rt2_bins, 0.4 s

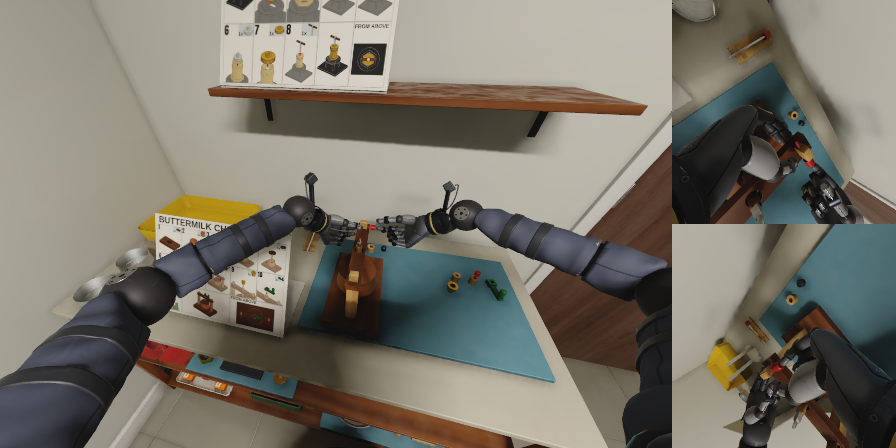R 623 -224 230, 38 92 -6, 30 -19 -94, 14, tips 15 26 124, 15 67 125, 6 43 74, -10 40 66, -21 39 60. L 639 -147 211, 3 -94 -34, -58 -30 76, 30, tips 15 -24 124, 24 -69 125, 6 -69 125, -10 -40 66, -21 -39 59. Base. Camera 135 -13 649, 77 -12 -63, -15 -99 0

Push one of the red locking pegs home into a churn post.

0 132 138 128 128 128 128 218 128 128 128 128 128 128 128 128 128 128 128 128 128 128 128 122 114 128 128 128 128 175 128 128 128 128 128 128 128 128 128 128 128 128 128 128 128 128 128 128
